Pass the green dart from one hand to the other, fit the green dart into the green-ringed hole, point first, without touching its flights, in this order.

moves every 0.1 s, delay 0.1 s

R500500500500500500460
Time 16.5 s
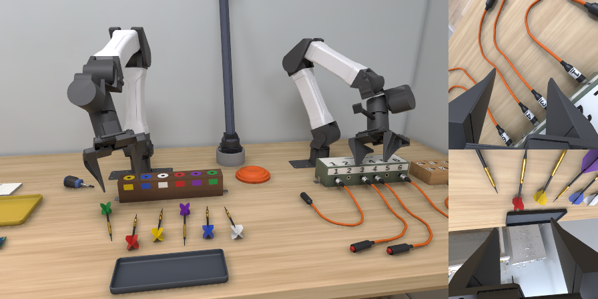C520 R444585414537580453587488548075 L598586449484576437434539564075

R493503502503502504460
R481508505507505510465
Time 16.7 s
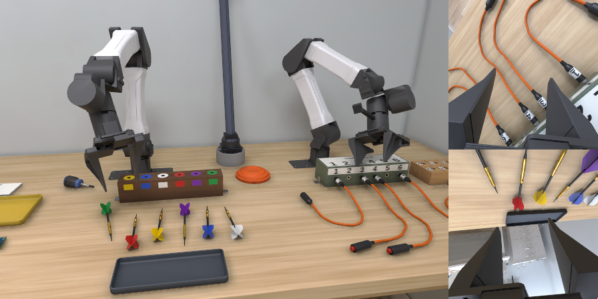C520 R444585414536580453587488548068 L598586449484576437434539564075

R470513505511508516500
R460516502513510521500
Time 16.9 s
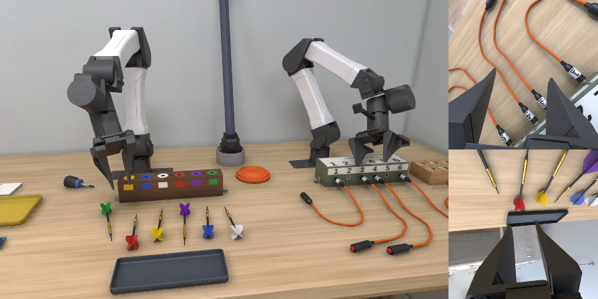C520 R443585415534582453588490547033 L598586449484576437434539564075

R459524496512510521500
R463535491508508518500
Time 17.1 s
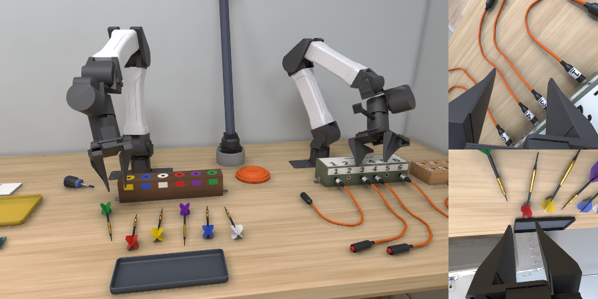C520 R440587415529585456590492544033 L598586449484576437434539564075

R472541495507505513500
R483541502507503507500
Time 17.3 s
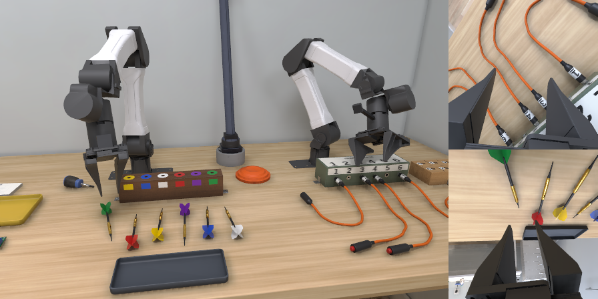C520 R435592414518590461592498539033 L598586449484576437434539564075

R491536506506501503500
R496527508
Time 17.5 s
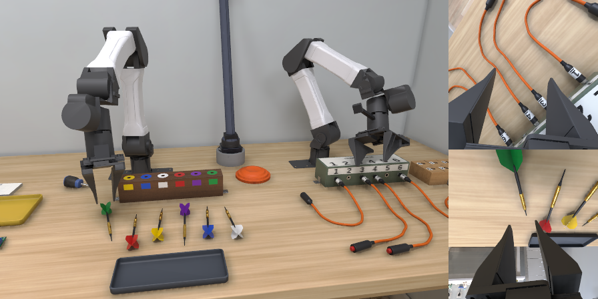C520 R433596414515592463593500538033 L598586449484576437434539564075

hold
hold
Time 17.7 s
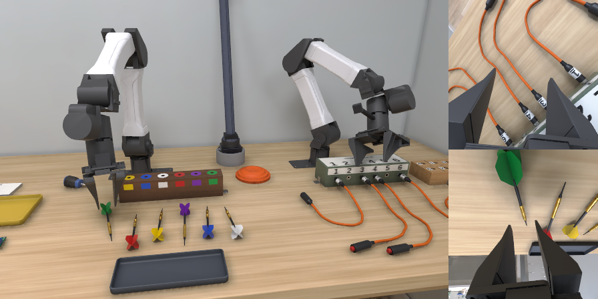C520 R433600416515593466593499538033 L598586449484576437434539564075

R498508497500500500500
R503513487497501499500
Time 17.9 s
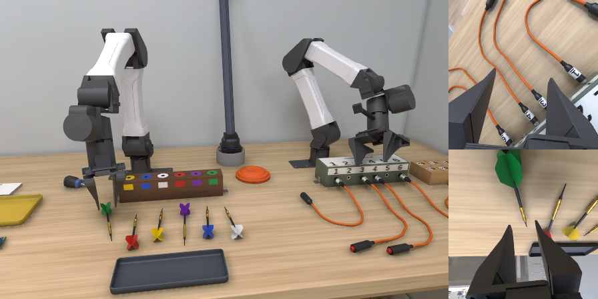C520 R433600416515593465593499538033 L598586449484576437434539564075

R508519476495502498500
R510526472
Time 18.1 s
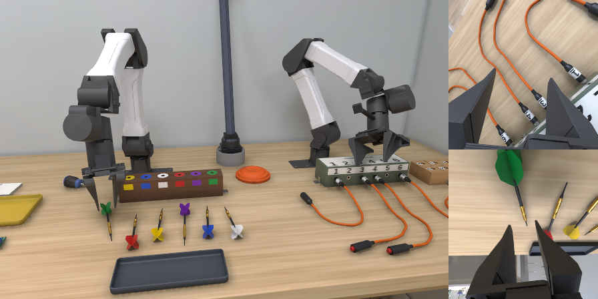C520 R433600415515592465593499538033 L598586449484576437434539564075

R511530472
R510531479
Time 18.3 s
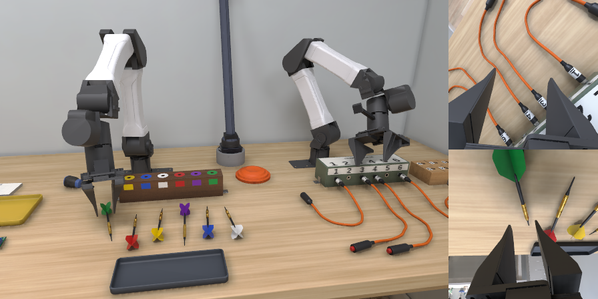C520 R434603412515592463593499537033 L598586449484576437434539564075

R508529487499501499500
R505527498502501499500
